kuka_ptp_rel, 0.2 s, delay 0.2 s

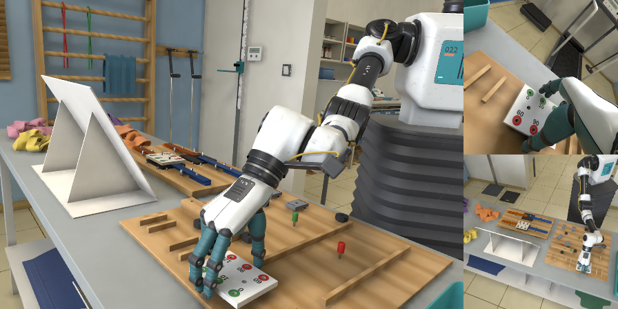R joints 48 18 46 -5 -60 29, 646 -463 31, 0 1 -100, 80 -60 0, 91, tips 15 -6 125, 24 100 126, 6 100 125, -10 40 66, -21 39 60. Torso joints 332. Base. Camera 1080 -404 315, -96 -16 -24, -18 98 7

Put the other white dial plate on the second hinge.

GRIP(80.9)
SET_thumb({thumb_x 0.1, thumb_y 1.1, thumb_z 0.1})
SET_middle({middle_x 0.0, middle_y -1.1, middle_z 0.0})
